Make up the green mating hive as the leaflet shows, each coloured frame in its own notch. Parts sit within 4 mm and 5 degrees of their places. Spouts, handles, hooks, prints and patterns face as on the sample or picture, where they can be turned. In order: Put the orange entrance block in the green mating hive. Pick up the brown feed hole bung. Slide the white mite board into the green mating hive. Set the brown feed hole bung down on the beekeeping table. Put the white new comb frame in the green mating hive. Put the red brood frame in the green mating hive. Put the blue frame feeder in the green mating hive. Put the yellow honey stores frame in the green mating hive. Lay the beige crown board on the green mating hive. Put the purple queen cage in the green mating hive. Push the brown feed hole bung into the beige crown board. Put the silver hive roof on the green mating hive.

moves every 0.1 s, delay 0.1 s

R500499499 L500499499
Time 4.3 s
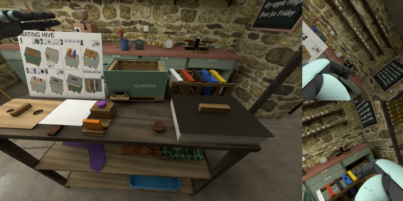C538 R570506284440535572576497565081t513490603i518589604m503590605e632542237 L436500323598484513513497401081t513510603i518411604m503411605e385573261 E494521

R500497498 L500497498
R500493497e500495498 L500493497e496491495
R500489497501500500500e501491496 L500488497501500500500e494484489
R500485496e501487494 L500484496e495480488
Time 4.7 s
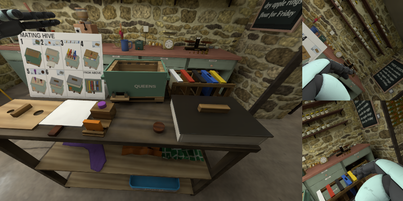C537 R570506285440535572576497565081t513490603i518589604m503590605e632542237 L436500323598484513513497401081t513510603i518411604m503411605e383573260 E494521

R500482496e501483492 L500481496e497477489
R500479497e501480492 L500479498e499474490
R500476498e501476491 L500476499e499471490
R500475499e501475491 L500474499e500470492
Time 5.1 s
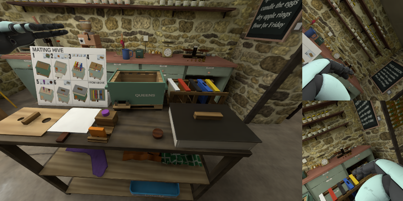C534 R569508291440534572576496565081t513490603i518589604m503590605e632543240 L436502329598483513513498401081t513510603i518411604m503411605e381570261 E494521

R500478499e501478491 L500477499e501474493
R501480499e501480492 L499480499e502477493
R500479499e501479492 L500479499e502477494
R500479499e501479492 L500479499e502477495
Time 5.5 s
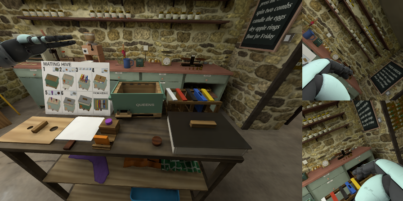C531 R568510298440534572576496565081t513490603i518589604m503590605e632545243 L435503336598483513513498401081t513510603i518411604m503411605e380570264 E494521

R500481499e501481493 L500482499e503480495
R500482499e501481493 L500482499e503480495
R500481499e501481493 L500482499e503480495
R500480498e501479493 L500480499e503478496
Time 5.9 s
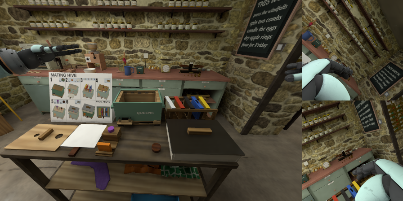C529 R568512303440534572576496565081t513490603i518589604m503590605e631547246 L434505341598484513513498401081t513510603i518411604m503411605e380572268 E494521

R500479498e501478493 L499479499e503477496
R500478499e501477493 L500479499e503477496
R500479499e501478493 L500479499e503477496
R500479499e501477493 L500479499e503477496
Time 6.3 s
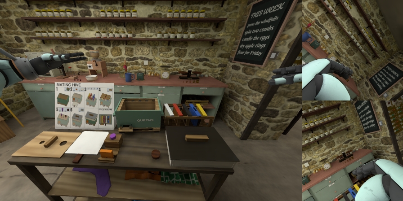C526 R567514309440534572576496565081t513490603i518589604m503590605e631547248 L433507347598483513513498401081t513510603i518411604m503411605e381571271 E494521

R500477500e500476494 L500478499e503476497
R500479500e500477494 L500479500e502477497
R500481499e500479495 L500481500e502479497
R500480499e500479495 L499480499e502479497
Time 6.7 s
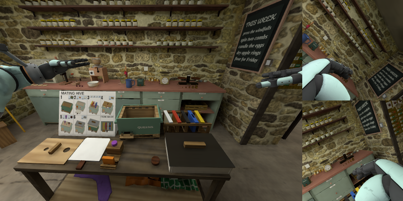C525 R567515314440535572576496565081t513490603i518589604m503590605e631547250 L433509352598484513513498401081t513510603i518411604m503411605e381571274 E494521

R500479499e500478496 L499480499e502479498
R500481499e500480496 L500482499e502480498
R500481499e500479496 L500481499e502480498
R500480499e500478496 L500479499e502479498
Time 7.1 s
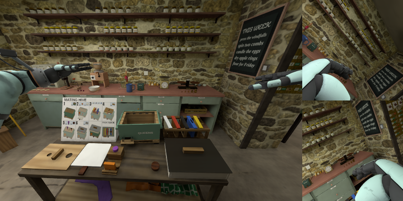C523 R566516317440535572576496565081t513490603i518589604m503590605e631546251 L432510355598483513513498401081t513510603i518411604m503411605e382571276 E494521

R500480499e500478497 L500480500e502479498
R500479499e500477497 L500479500e502477498
R499477499e500476497 L500477499e501476498
R499479499e500478498 L500480499e501478498
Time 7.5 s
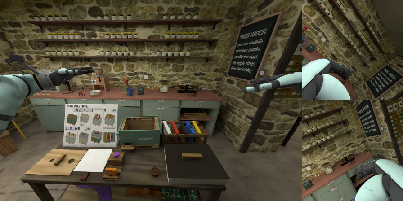C522 R566517320440534572576496565081t513490603i518589604m503590605e630546252 L432511358598484513513498401081t513510603i518411604m503411605e382571278 E494521

R500479499e500479498 L499480499e501479498
R500479499e500479498 L499479499e501478499
R500483499499500500500e500481499 L500482499e501480498
R500486499e501485500 L500486499499500500500e500484497
